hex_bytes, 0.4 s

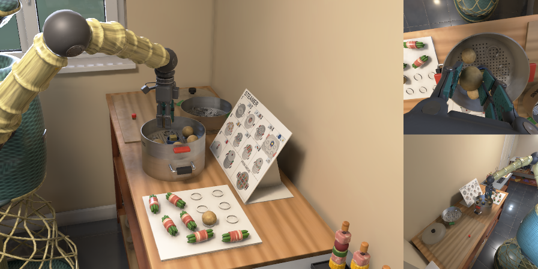R -114 708 1499, 0 100 0, 13 0 99, 45. Base. Camera 927, 1 45 89, 100 -3 0

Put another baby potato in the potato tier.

A85A74A3B80380492C9C9800800800
